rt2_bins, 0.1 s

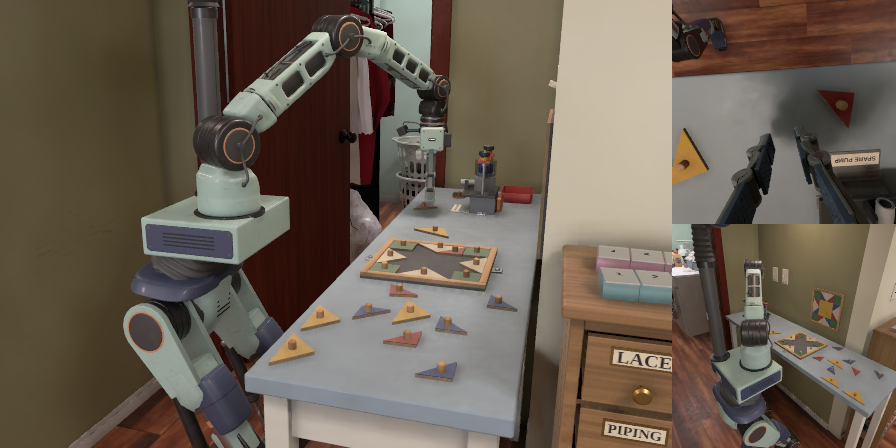R 363 522 65, 0 -1 -100, -19 98 0, 28. Base. Camera 668 -1214 461, -30 92 -27, 95 31 0

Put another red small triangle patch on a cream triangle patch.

0 122 143 127 127 127 120 204 128 128 128
